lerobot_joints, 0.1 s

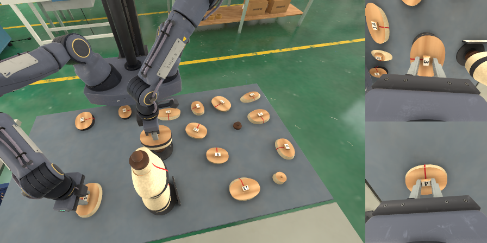R joints 28 70 46 77 -74 67 -47, 569 -209 30, 0 -1 -100, -100 9 0, 25. L joints -4 40 21 112 -45 48 -31, 401 79 137, 0 0 -100, 100 1 0, 34. Torso joints 588. Base. Camera 761 137 691, -58 9 -81, 17 99 -2
{"right_j1.pos": 28.4, "right_j2.pos": 69.9, "right_j3.pos": 45.7, "right_j4.pos": 76.6, "right_j5.pos": -73.7, "right_j6.pos": 67.3, "right_j7.pos": -46.6, "right_grip.pos": 23, "left_j1.pos": -4.0, "left_j2.pos": 39.5, "left_j3.pos": 21.3, "left_j4.pos": 112.5, "left_j5.pos": -45.3, "left_j6.pos": 48.1, "left_j7.pos": -31.3, "left_grip.pos": 31, "t1.pos": 588.1, "forward.pos": 0.0, "left.pos": 0.0, "turn_left.pos": 0.0}

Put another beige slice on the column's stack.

{"right_j1.pos": 28.4, "right_j2.pos": 69.7, "right_j3.pos": 45.8, "right_j4.pos": 76.7, "right_j5.pos": -73.5, "right_j6.pos": 67.5, "right_j7.pos": -46.7, "right_grip.pos": 0, "left_j1.pos": -3.9, "left_j2.pos": 39.2, "left_j3.pos": 21.5, "left_j4.pos": 112.5, "left_j5.pos": -45.1, "left_j6.pos": 48.3, "left_j7.pos": -31.5, "left_grip.pos": 31, "t1.pos": 588.2, "forward.pos": 0.2, "left.pos": 0.2, "turn_left.pos": 0.0}
